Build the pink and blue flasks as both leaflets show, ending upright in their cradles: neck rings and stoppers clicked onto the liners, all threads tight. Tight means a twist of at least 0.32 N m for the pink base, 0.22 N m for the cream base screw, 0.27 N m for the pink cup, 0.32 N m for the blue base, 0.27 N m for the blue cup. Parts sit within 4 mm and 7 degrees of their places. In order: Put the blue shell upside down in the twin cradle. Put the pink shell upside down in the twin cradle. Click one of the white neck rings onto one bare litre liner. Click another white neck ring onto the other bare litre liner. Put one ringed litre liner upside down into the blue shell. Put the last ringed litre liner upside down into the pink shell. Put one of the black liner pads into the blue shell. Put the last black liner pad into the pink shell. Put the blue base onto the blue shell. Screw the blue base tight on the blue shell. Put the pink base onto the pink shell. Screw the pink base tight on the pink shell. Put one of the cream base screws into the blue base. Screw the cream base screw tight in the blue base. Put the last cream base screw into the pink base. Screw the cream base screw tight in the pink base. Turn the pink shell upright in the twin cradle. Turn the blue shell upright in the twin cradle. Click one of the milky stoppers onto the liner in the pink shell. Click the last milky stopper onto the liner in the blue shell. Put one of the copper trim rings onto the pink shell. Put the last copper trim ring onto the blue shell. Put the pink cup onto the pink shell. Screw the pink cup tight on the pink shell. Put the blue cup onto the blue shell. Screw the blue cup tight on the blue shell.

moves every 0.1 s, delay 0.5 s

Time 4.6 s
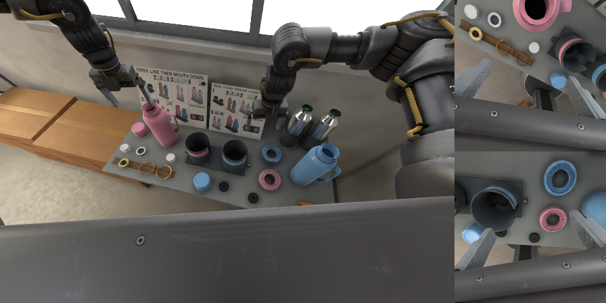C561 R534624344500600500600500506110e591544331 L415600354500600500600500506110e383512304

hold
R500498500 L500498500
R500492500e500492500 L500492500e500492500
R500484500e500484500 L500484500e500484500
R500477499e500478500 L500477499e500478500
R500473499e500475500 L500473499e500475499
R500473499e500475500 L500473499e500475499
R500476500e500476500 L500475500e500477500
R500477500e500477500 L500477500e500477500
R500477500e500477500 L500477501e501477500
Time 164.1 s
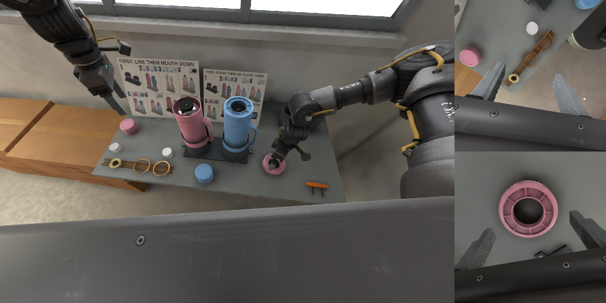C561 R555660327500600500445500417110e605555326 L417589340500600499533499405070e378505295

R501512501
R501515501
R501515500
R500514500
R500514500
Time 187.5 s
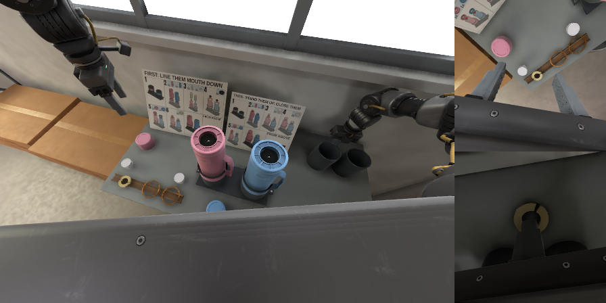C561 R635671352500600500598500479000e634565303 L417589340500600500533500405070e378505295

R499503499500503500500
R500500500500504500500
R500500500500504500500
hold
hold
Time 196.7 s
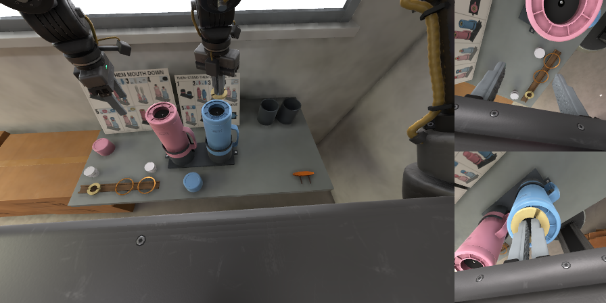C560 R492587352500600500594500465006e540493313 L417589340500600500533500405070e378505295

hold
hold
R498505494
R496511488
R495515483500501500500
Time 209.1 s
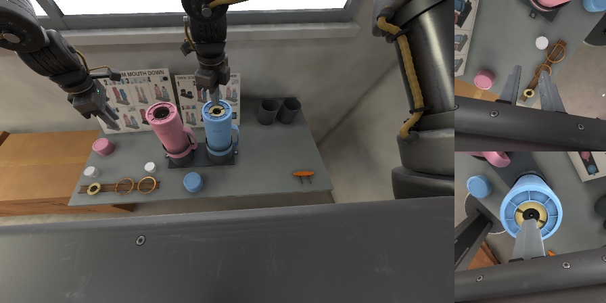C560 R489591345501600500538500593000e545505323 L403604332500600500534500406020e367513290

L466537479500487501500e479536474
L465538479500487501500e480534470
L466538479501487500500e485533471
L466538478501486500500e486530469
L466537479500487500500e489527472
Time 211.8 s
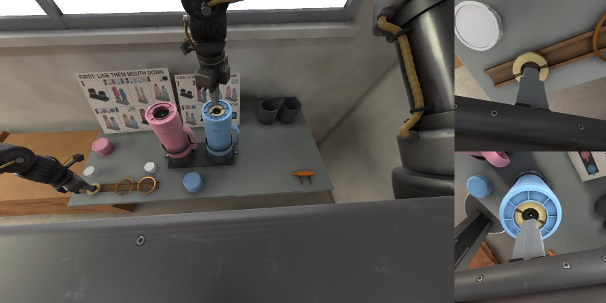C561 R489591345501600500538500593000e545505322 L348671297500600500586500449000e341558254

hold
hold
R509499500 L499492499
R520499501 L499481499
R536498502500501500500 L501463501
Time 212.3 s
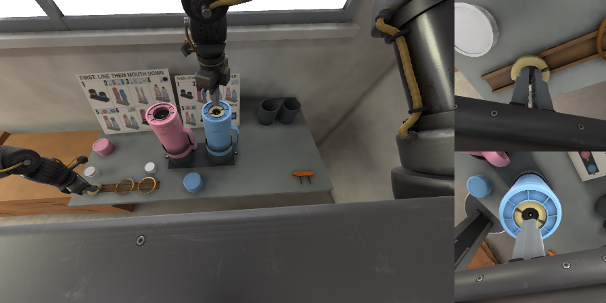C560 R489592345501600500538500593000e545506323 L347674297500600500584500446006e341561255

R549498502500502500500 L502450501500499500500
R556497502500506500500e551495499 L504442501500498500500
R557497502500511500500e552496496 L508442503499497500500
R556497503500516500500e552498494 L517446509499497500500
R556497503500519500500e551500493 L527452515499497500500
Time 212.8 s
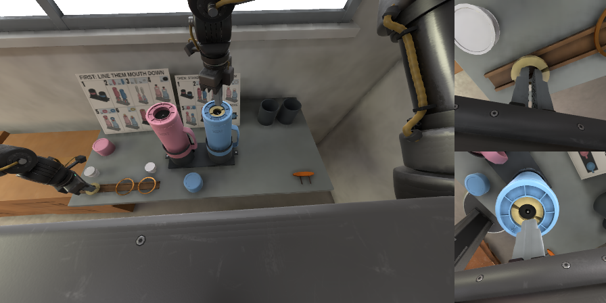C561 R493592345501600500538500593000e549505323 L348671297500600500583500444006e341559252

R556498503500520500500e550501490 L537460520499497500500
R556498503500520500500e546497485 L543465524499497500500e506484533
R556498503500517500500e541493481 L545469524500497500500e509477539
R555497503500514500500e541495480 L545468525e512468541
R554497502500508500500e539500481 L545469524500498499500e516463542
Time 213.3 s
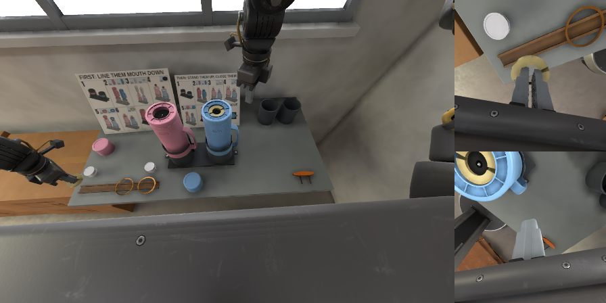C560 R519590346500600500551500586000e574503323 L351643299500600500585500447006e339553244

R552498502499504500500 L545469524499497499500e520462541
R542499502 L545469524499497500500e524461540
R529499502 L545470524500498500500e528462538
R514499501 L544470524500498500500
R504499500 L544470523500497499500e532469533
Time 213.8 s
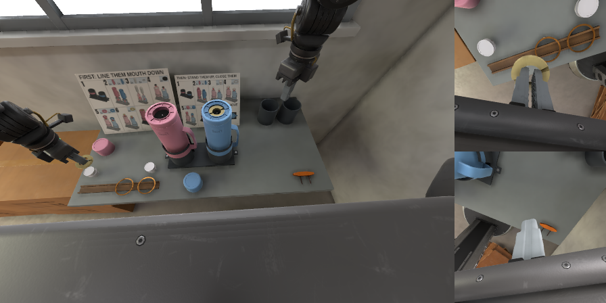C561 R548589348500600500576500566000e598502314 L372625310500600501587501451006e342543260

L544470524500497499500e535466530
L544470524500497499500e537468527
L546470525e538474527
L547472525500498500500e538479526
L547478525500497500500e541483527
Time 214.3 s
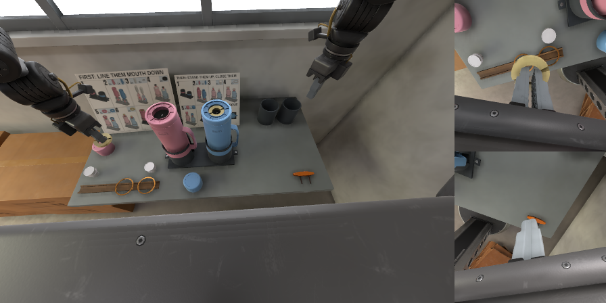C561 R566588348499600499578501563000e610503308 L395609322499600500589501455006e355523280

L549482526500497500500e544486527
L550488527500497499500e546491527
L549492526e545495524
L538497521501498500500
L526499514
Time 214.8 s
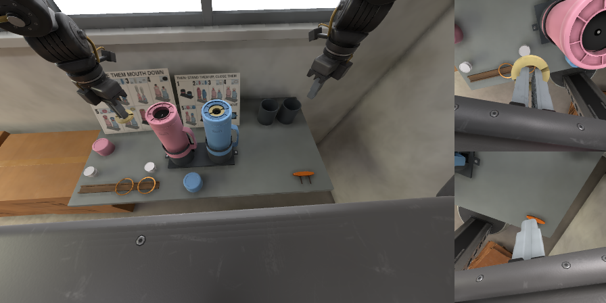C561 R567588348500600499578501563000e611503308 L418594335500600500591500459006e374509295

L512500507
hold
L499500500
hold
hold
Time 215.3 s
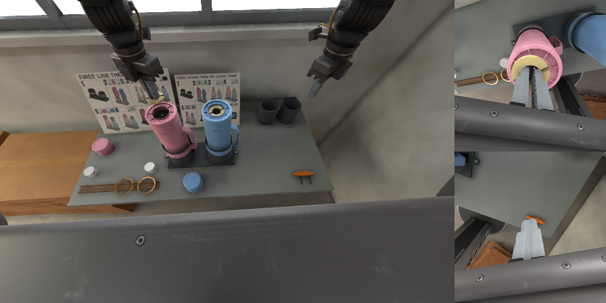C561 R567588348500600499578501563000e610503307 L442588348500600500593500464006e397504307

L498504494
L495509487
L492514482
L491516481
L494514487
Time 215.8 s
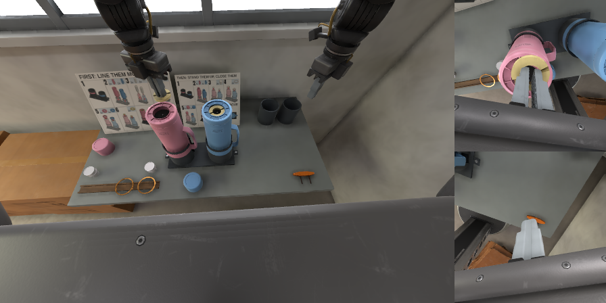C561 R567588348500600499578501563000e611503308 L446588350500600500593500464006e401504309

L498511493
L500510497
L500510499
L499510500
L499509500500502500500
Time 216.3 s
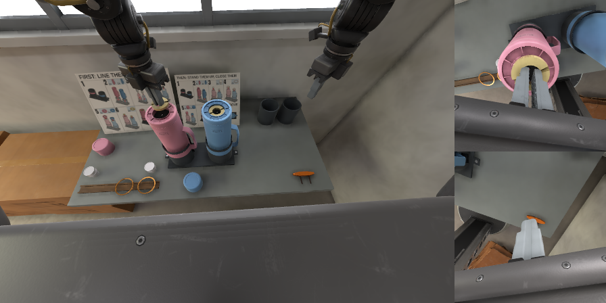C560 R567588348500600499578501563000e611503308 L443593344500600500593500464006e395507308

L500505500500516500500e501499501
L500502500500532500500e503495499
L500502500500545500500
L500502500500553500500
L500502500500556500500e504493498
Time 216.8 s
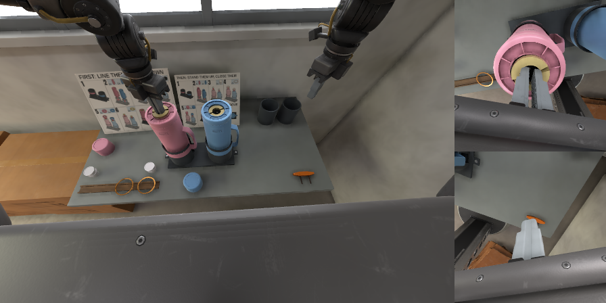C561 R567588348500600499578501563000e611503308 L442598342500600500593500464006e393510309

L500502499500557500500
L501502499500558500500
L500502499500559500500e505493499
L500502500500558500500
L500502500500557500500
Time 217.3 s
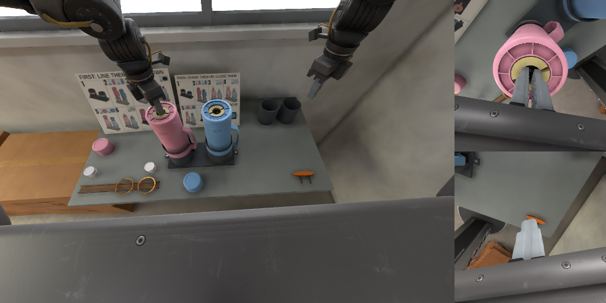C560 R567588348500600499578501563000e611503308 L442600342500600500558500418006e394509309

L500502499500558500500e506494498
L500502499500559500500
L500502499500558500500e501501501
L500502499500558500500
L500502500500557500500
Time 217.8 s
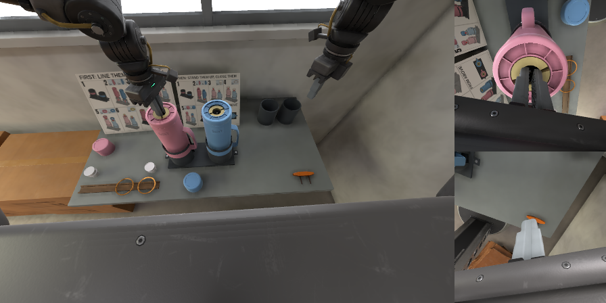C560 R567588348500600500578501563000e611503308 L442600342500600500461500408006e396505308

L500502500500557500500
L500502500500558500500e498504501
L500502499500558500500
L499502500500558500500
L499502500500557500500e499503501
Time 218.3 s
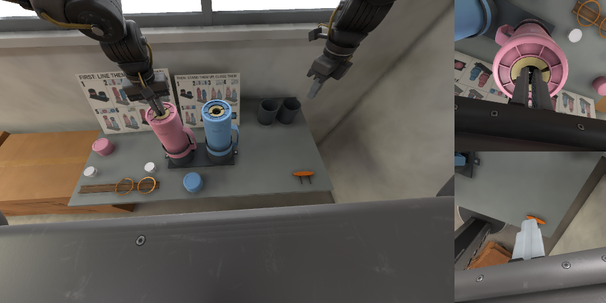C561 R567588348500600499578501563000e611503308 L442600342500600500401500486006e397504307

L500502499500557500500
L500502499500557500500
L500502500500558500500
L500502500500558500500e497504502
L500502500500558500500
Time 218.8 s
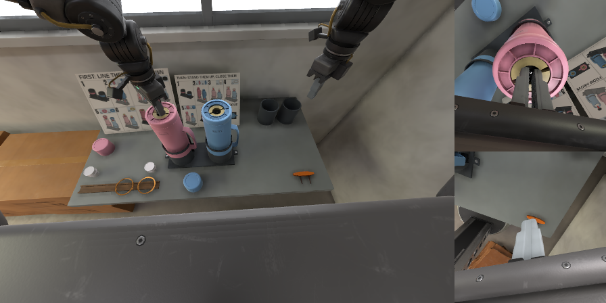C561 R567588348500600499578501563000e611503308 L442600342500600500436500577006e398503307

L499502500500557500500
L500502500500551500500
L500502500500542500500
L500502500500526500500
hold
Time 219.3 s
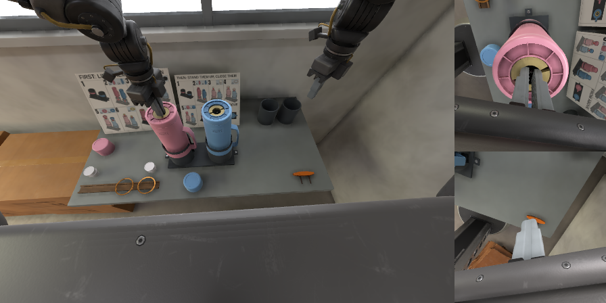C560 R567588348500600500578501563000e611503308 L442600342500600500532500595006e397503307

hold
hold
L500501500
L500501500500500500495
hold
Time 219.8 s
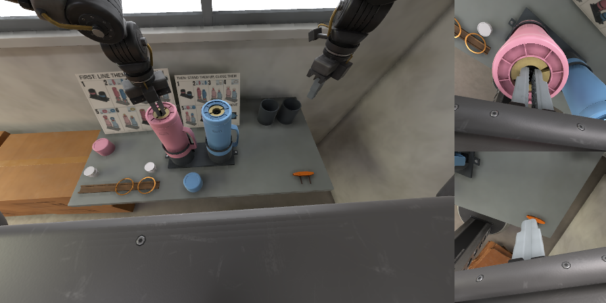C560 R567588348500600499578501563000e611503308 L442601342500600500590500544006e398503307

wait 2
L501499500500497500500
L501499500500483500500
L500499500500467500500
L499500500500452500500
L500500500500445500500e496505501
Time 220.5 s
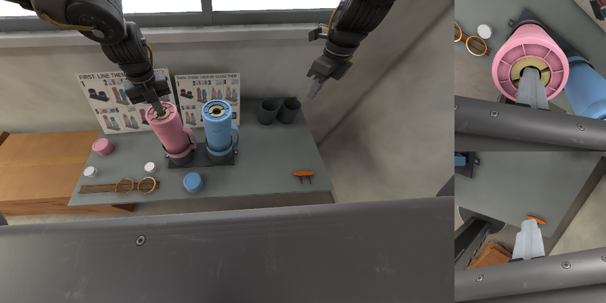C561 R567588348500600499578501563000e611503308 L442601342500600500591500542000e398503307

L500501499500441500500
L500500499500440500500
L500500500500439500500
L500500500500439500500e497505502
L500500500500440500500
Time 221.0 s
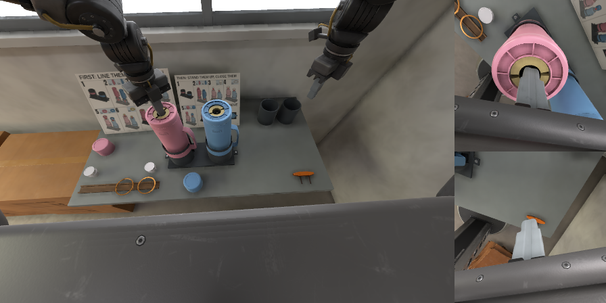C561 R567588348500600499578501563000e611503308 L442601342500600500566500575000e397504308

L500500500500440500500
L500500500500440500500
L500500500500439500500e498506502
L500500500500440500500
L500500499500440501500
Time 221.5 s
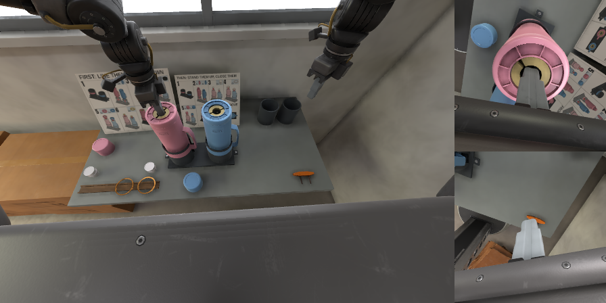C561 R567588348500600499578501563000e611503308 L442601342500600500466500594000e395508309

L500500499500439501500e500502501
L500500500500439500500e502495498
L500499500500440500500
L500499500500440500500
L500500500500440500500e499501501
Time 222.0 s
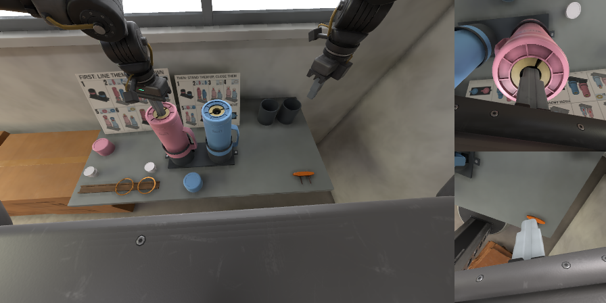C561 R567588348500600499578501563000e611503308 L442601342500600500401500515000e393511310

L499501500500439500500e502495499
L500500500500440500500
L501500499500441500500
L500500500500447500500e498504501
L499500500500457500515e502494498
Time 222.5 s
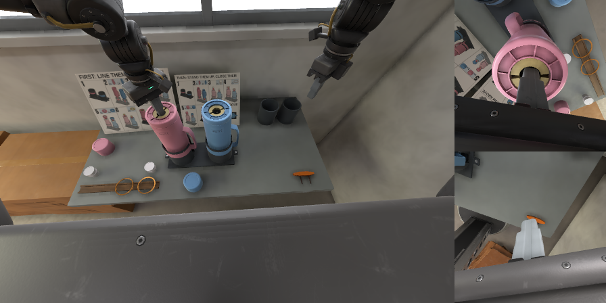C560 R567588348500600499578501563000e611503308 L442600342500600500440500420000e393512310

L500500500500475500500
L501499499500493500500
L500499499500503500500
L500499500500507500500e501496498
L500500500500520500500
